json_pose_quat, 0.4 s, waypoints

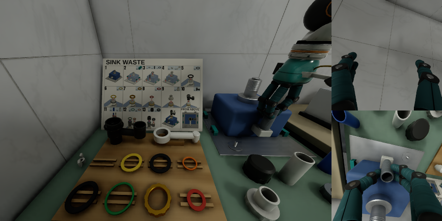R 298 -463 118, 4 0 -100, 24 97 0, 19, tips 0 -19 146, 12 16 147, -12 17 146. L 357 34 901, 91 40 -10, 0 -22 -97, 126, tips 0 75 145, 12 -74 147, -12 -74 147. Base. Head -27 29. Camera 186 -41 282, 78 -40 -48, -46 -89 0
{"right": {"position": [0.298, -0.463, 0.118], "rotation": [0.018, 0.121, 0.992, 0.000], "gripper": 0.019, "thumb": [0.000, -0.019, 0.146], "index": [0.012, 0.016, 0.147], "middle": [-0.012, 0.017, 0.146]}, "left": {"position": [0.357, 0.034, 0.901], "rotation": [0.522, -0.657, 0.340, -0.425], "gripper": 0.126, "thumb": [0.000, 0.075, 0.145], "index": [0.012, -0.074, 0.147], "middle": [-0.012, -0.074, 0.147]}, "base": [0.000, 0.000, 0.000], "head": [-0.474, 0.498]}

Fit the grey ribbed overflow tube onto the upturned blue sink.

{"right": {"position": [0.298, -0.464, 0.117], "gripper": 0.034, "thumb": [0.000, -0.028, 0.146], "index": [0.012, 0.027, 0.147], "middle": [-0.012, 0.025, 0.146]}, "left": {"position": [0.358, 0.035, 0.901]}}
